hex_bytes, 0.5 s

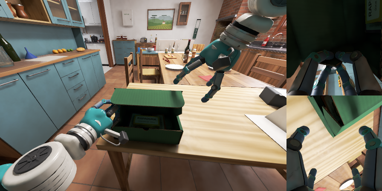R 168 129 291, -26 91 33, -16 -38 91, 122, tips 0 -67 123, 67 0 124, 0 68 124, -68 0 123. L -101 210 273, 29 8 95, 55 80 -24, 6, tips 0 12 122, 10 0 122, 0 -7 122, -5 0 123. Base. Head 5 32. Camera 1108, 0 53 85, 100 0 0

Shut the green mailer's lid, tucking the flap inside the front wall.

B518D788BBFE86A603077800800800800800800800800800800800800800800800800800800FFF80080080080F80D802800800800800800800800800800800800
